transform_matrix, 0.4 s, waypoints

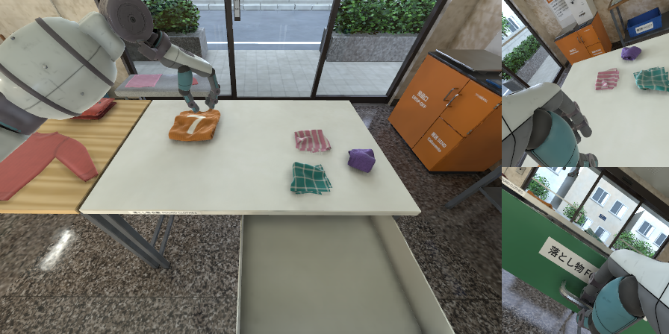R 146 -224 681, 50 0 -87, 87 0 50, 0, tips 23 51 152, 30 71 155, 6 70 155. L 759 148 1062, 0 0 -100, -57 82 0, 27, tips 21 -34 153, 30 -82 154, 5 -82 154. Base. Head 0 48. Camera 220 0 1374, 67 0 -74, 0 -100 0
right matrix: 0.004 0.865 0.501 0.146 1.000 -0.003 -0.002 -0.224 0.000 0.501 -0.865 0.681; gripper: 0.000; thumb: 0.023 0.051 0.152; index: 0.030 0.071 0.155; middle: 0.006 0.070 0.155
left matrix: -0.825 -0.565 -0.002 0.759 -0.565 0.825 0.000 0.148 0.001 0.001 -1.000 1.062; gripper: 0.027; thumb: 0.021 -0.034 0.153; index: 0.030 -0.082 0.154; middle: 0.005 -0.082 0.154
base: 0.000 0.000 0.000
head: 0.003 0.838

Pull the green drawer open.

right matrix: -0.014 0.861 0.509 0.132 1.000 0.011 0.010 -0.225 0.004 0.509 -0.861 0.706; gripper: 0.004; thumb: 0.022 0.047 0.152; index: 0.030 0.075 0.154; middle: 0.006 0.074 0.155
left gripper: 0.028
